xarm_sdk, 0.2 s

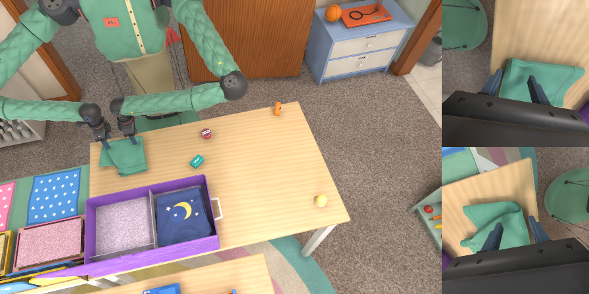R 498 -208 825, 10 0 -100, -100 0 -10, 55. L 503 -79 825, 10 0 -100, 100 0 10, 55. Base. Camera 1391 236 2048, -52 6 -85, 20 98 -5
right.set_servo_cartesian([498.2, -208.4, 825.4, -174.3, -0.1, -90.1])
right.set_gripper_position(421)
left.set_servo_cartesian([502.5, -79.1, 825.4, 174.4, 0.0, 90.1])
left.set_gripper_position(423)
base.move(0.0, 0.0, 0.0)

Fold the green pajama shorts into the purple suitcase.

right.set_servo_cartesian([498.8, -207.9, 811.7, -174.2, -0.1, -90.1])
left.set_servo_cartesian([503.7, -78.5, 811.3, 174.3, 0.0, 90.1])
base.move(0.0, -0.2, 0.0)
